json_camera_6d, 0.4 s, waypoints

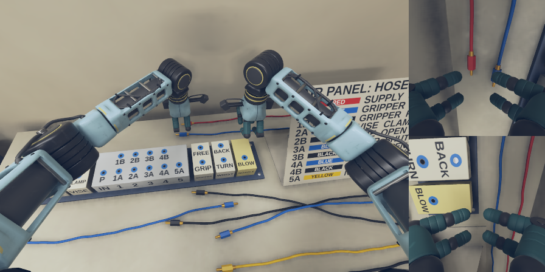R 133 -23 635, 0 58 81, -10 -81 58, 16, tips 19 -16 109, 19 16 109, -19 16 109, -19 -16 109. L -80 -51 717, -2 48 87, 14 87 -48, 38, tips 19 27 112, 19 -27 112, -19 -27 112, -19 27 112. Base. Head 0 54. Camera 595, 0 -58 -81
{"right": {"position": [0.133, -0.023, 0.635], "rotation": [-0.995, 0.078, -0.056, -0.096, -0.810, 0.578], "gripper": 0.016, "thumb": [0.019, -0.016, 0.109], "index": [0.019, 0.016, 0.109], "middle": [-0.019, 0.016, 0.109], "ring": [-0.019, -0.016, 0.109]}, "left": {"position": [-0.080, -0.051, 0.717], "rotation": [0.990, -0.117, 0.082, 0.142, 0.867, -0.477], "gripper": 0.038, "thumb": [0.019, 0.027, 0.112], "index": [0.019, -0.027, 0.112], "middle": [-0.019, -0.027, 0.112], "ring": [-0.019, 0.027, 0.112]}, "base": [0.000, 0.000, 0.000], "head": [0.001, 0.949]}

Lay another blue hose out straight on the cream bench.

{"right": {"position": [0.132, -0.023, 0.635], "rotation": [-0.996, 0.071, -0.053, -0.089, -0.810, 0.579], "gripper": 0.015, "thumb": [0.019, -0.016, 0.109], "index": [0.019, 0.017, 0.109], "middle": [-0.019, 0.017, 0.109], "ring": [-0.019, -0.016, 0.109]}, "left": {"position": [-0.064, -0.042, 0.714], "rotation": [0.990, -0.119, 0.080, 0.143, 0.848, -0.511], "gripper": 0.018, "thumb": [0.019, 0.017, 0.109], "index": [0.019, -0.017, 0.109], "middle": [-0.019, -0.016, 0.109], "ring": [-0.019, 0.016, 0.109]}, "base": [0.000, 0.000, 0.000], "head": [0.000, 0.949]}
